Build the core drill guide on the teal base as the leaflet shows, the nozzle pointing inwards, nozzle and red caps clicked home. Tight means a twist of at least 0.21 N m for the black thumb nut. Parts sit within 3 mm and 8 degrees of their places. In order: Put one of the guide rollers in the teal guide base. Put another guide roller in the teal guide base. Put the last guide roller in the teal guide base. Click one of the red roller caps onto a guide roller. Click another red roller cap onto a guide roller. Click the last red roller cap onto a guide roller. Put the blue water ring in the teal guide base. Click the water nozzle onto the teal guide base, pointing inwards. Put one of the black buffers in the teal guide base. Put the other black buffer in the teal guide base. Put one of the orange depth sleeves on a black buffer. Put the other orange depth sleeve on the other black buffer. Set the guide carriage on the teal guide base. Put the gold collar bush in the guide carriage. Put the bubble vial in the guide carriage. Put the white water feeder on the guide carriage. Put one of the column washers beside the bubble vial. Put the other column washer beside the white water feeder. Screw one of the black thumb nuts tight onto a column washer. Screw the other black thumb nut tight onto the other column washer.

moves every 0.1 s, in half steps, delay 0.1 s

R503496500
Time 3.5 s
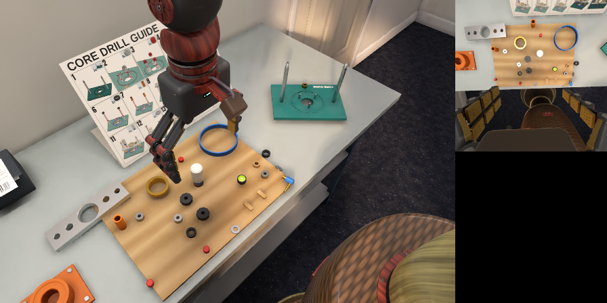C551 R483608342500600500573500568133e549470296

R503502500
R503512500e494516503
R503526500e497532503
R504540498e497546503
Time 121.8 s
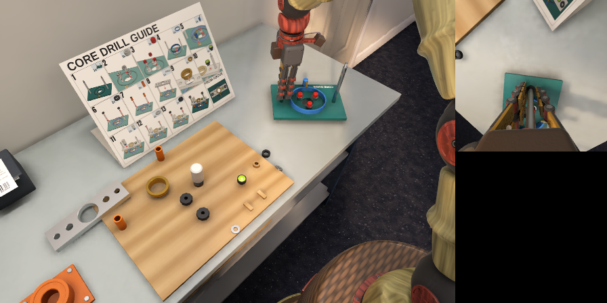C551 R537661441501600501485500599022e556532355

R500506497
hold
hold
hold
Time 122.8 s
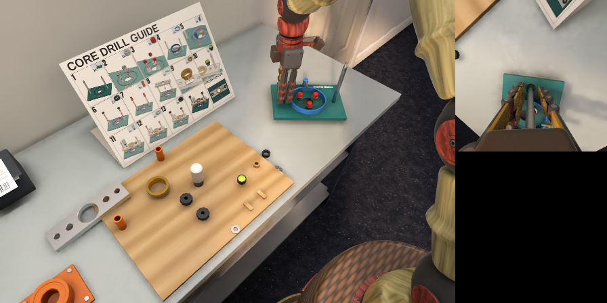C551 R537663441501600500485500599034e556533356

R500450497
R500420497
R498406496
R498398496
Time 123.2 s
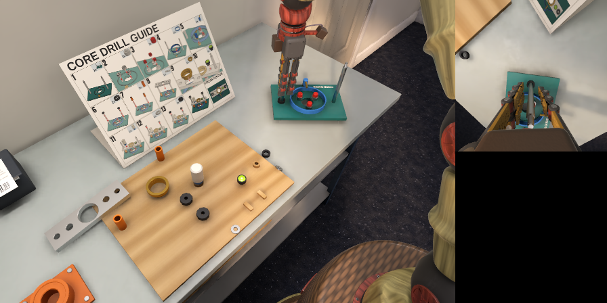C551 R537647441501600501485499599034e557527350

R498396496500500500507
R497398494
R495402487499496499500
R487430458499484499500
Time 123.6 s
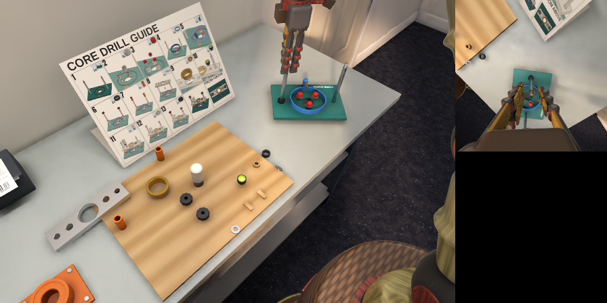C551 R536627440501600501483499599035e558520343

R478464424499472501500
R470500400499464501500
R467524398499460499500
R467544401499458499500
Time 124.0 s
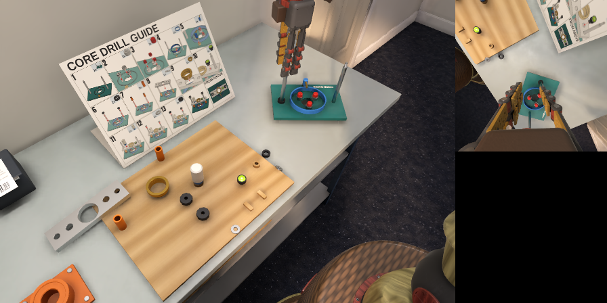C551 R531627423501600501462499592041e558513330

R470554406497458500500
R473560409499460501500
R475564413499460501500
R475570419499458501500
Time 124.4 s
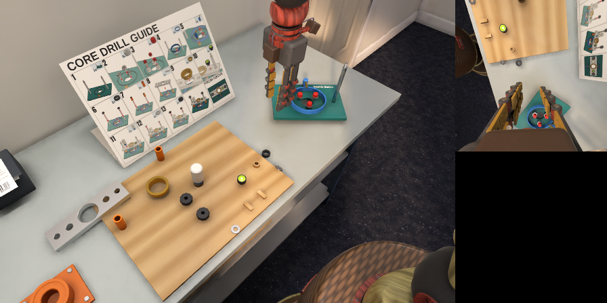C551 R525640405501600501436500577041e557511322

R477576426499460501500
R483580443499470501500
R489574462499482501500
R497560480499492501500
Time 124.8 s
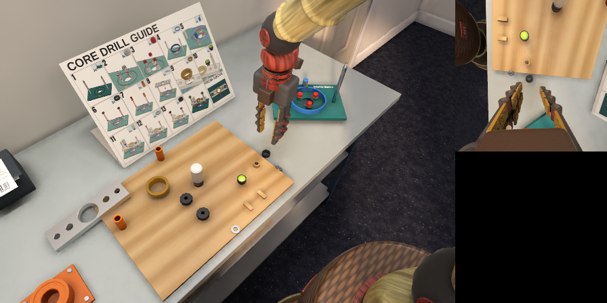C551 R521656393500600500421500561041e553513323

R500542492
R501520499
hold
hold
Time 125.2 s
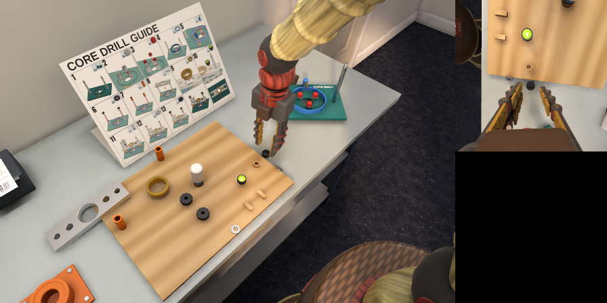C551 R521662392500600500420500560041e552516326

hold
hold
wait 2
R503496500
hold
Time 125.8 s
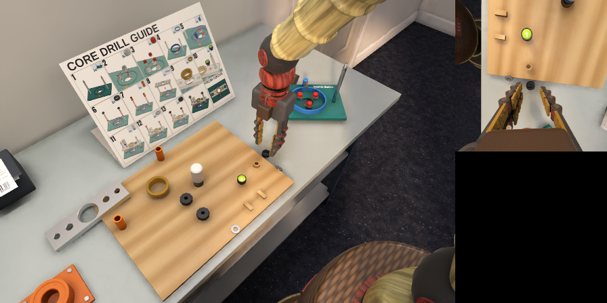C551 R521662392500600500420500560041e552516326

hold
hold
R501512499
R503528497
R503534497
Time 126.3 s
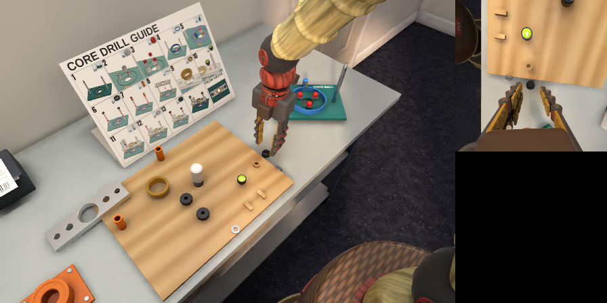C551 R521665392500600500420500560041e551517328

R501528499
R500514497
R501504496
hold
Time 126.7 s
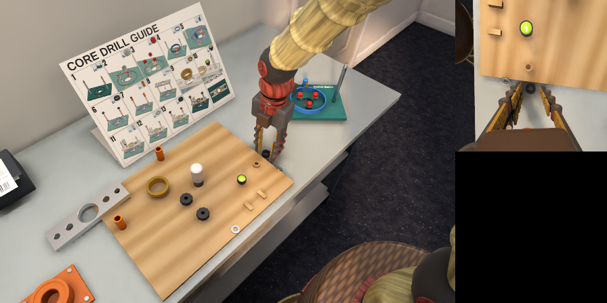C551 R521669392500600500420500560041e550519330

R503496497500500500472
hold
hold
hold
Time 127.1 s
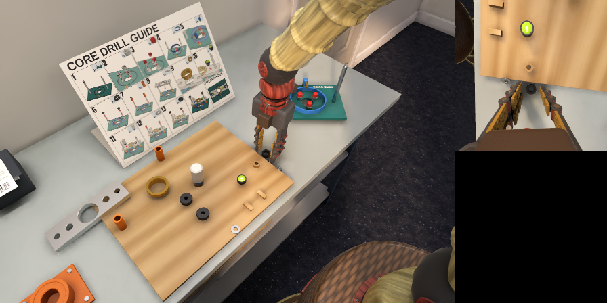C551 R522669392500600500420500560037e550519330

hold
hold
hold
hold
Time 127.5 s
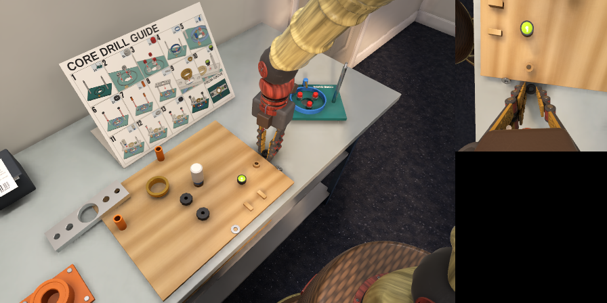C551 R522669392500600500420500560022e550519330

hold
hold
R501476499
R506450503
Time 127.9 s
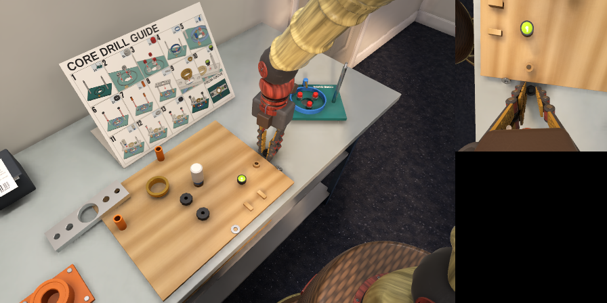C551 R522668392500600500420500560022e550518329

R520424516500502500500
R539414529500506500500
R552412544500508500500
R562418550499508499500
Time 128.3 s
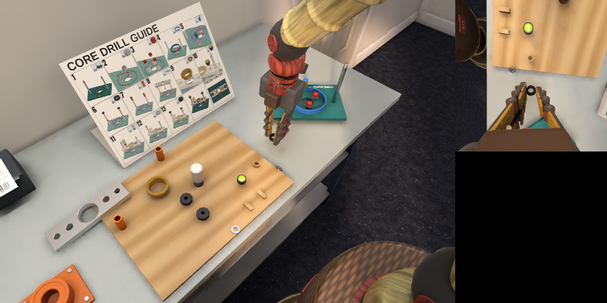C551 R528652397499600500422499563022e557512323

R568422556499510499500
R573426560501510499500
R575430560501510499500
R577434561500510497500
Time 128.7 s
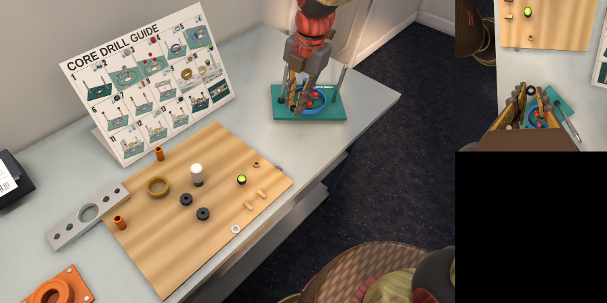C551 R542637410499600500427499568022e563510323

R577438561500510497500
R578442563501510499500
R580444564501510499500
R581448565500510500500
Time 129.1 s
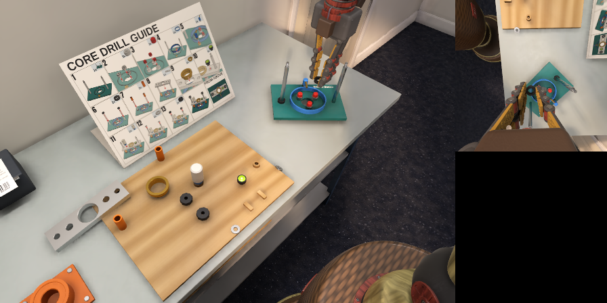C551 R561624425499600500432500574022e569511328

R583456567501508499500
R581466565501508499500
R572492557501508499500
R559516545501508499500
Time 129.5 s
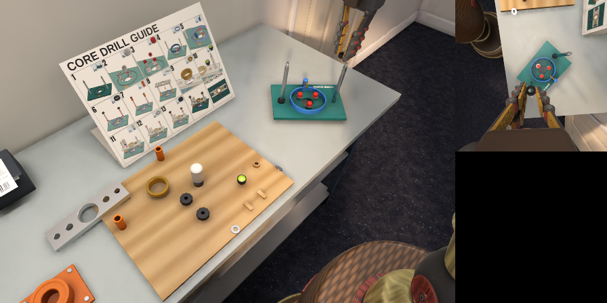C551 R576620438499600499437500578022e574515337

R533534526
R512532508
R498522496
hold
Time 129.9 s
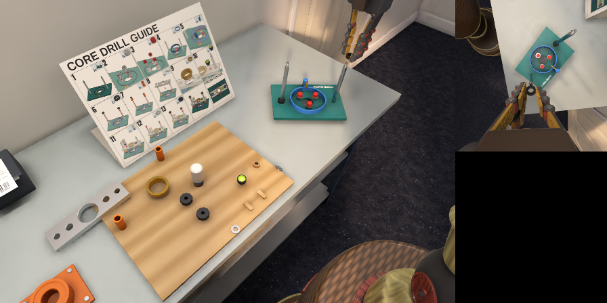C551 R579626441500600500438500578022e576518341

hold
hold
R496504496
R491512492503500500500
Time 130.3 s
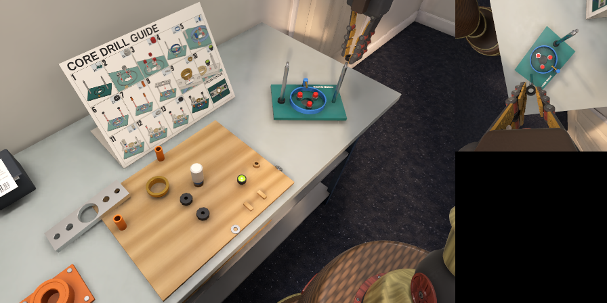C551 R579626441500600500438500578022e576518342

R493518493
R496520496
R500526497
R500532497
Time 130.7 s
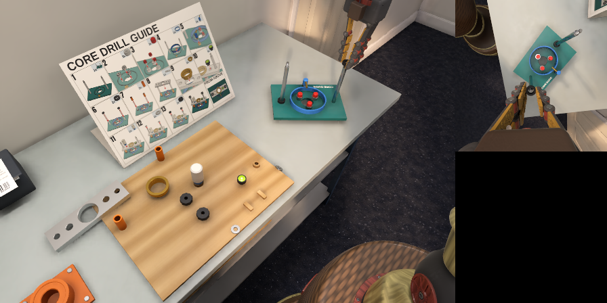C551 R578632440500600501438499578022e575519342

R500544497
R500556497
R499566499
R500570500
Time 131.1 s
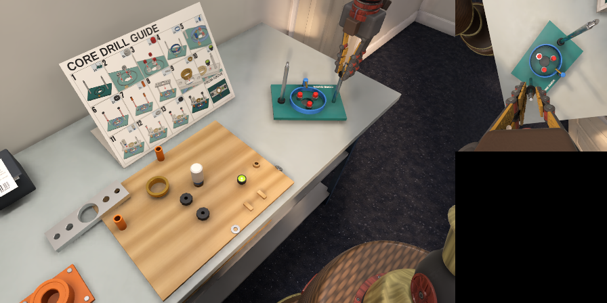C551 R578643440500600501438499578022e575523346

R501572499
R501566499
R500556497
R499544499503500500500
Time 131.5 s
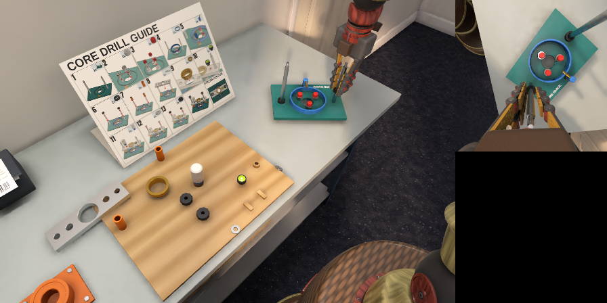C551 R578658440500600501438499578022e576528352

R499528499
R500518497501500501512
hold
R501500499500500500500
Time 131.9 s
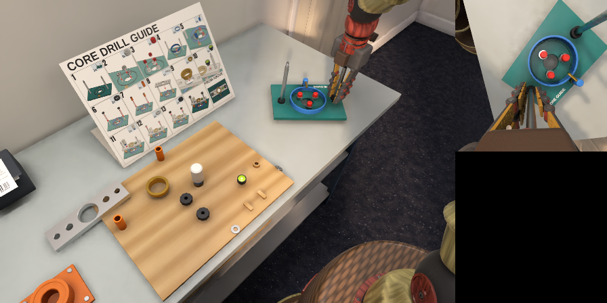C551 R578663440499600502438498578022e576530354

hold
hold
R500496497
hold
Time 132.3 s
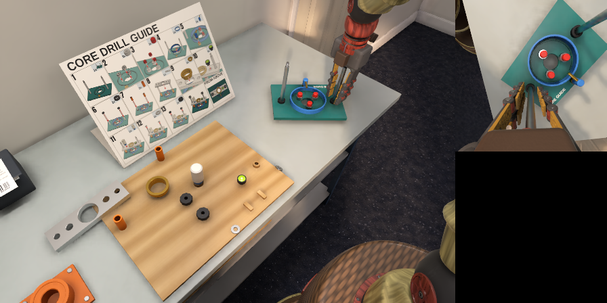C551 R578663440500600502438499578034e576530354

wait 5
R498496496
hold
hold
hold
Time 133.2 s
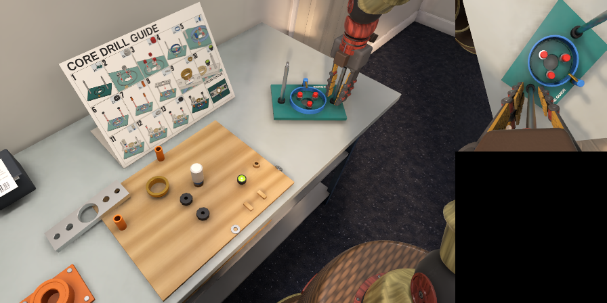C551 R578663440500600502438499578034e576530354

R501474496
R501448496
R500422497
R500416494
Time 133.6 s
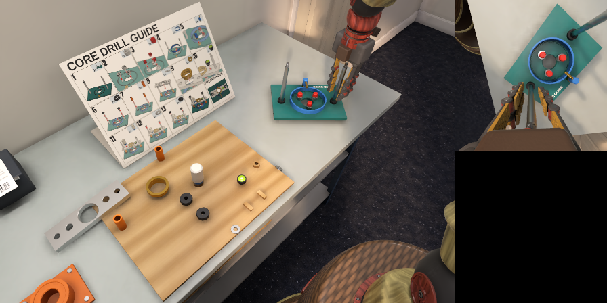C551 R578652440500600502438498578034e576526350

R500408497
R501408496
R501408496
R496410493500500500503
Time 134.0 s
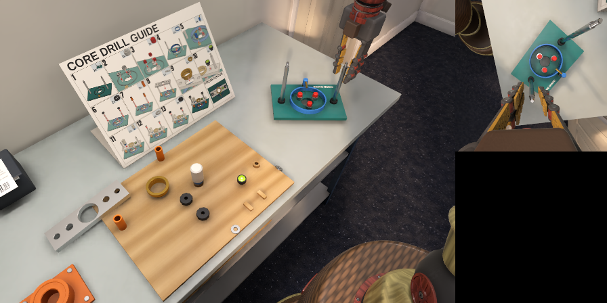C551 R578636439500600502438498578034e575520343

R475422480500498500500
R448438462500496500500
R425458446
R412474436497502500500
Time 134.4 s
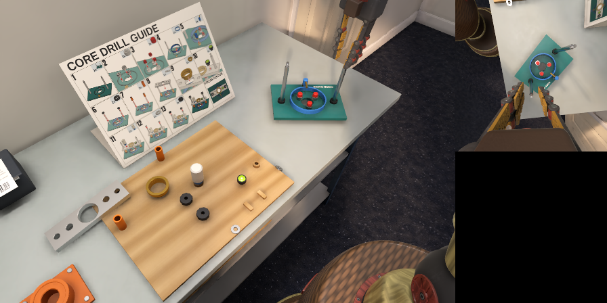C551 R567623431500600502437498577037e572513333

R407486432497504500500
R407492432499504501500
R407496432
R406498431499502501500
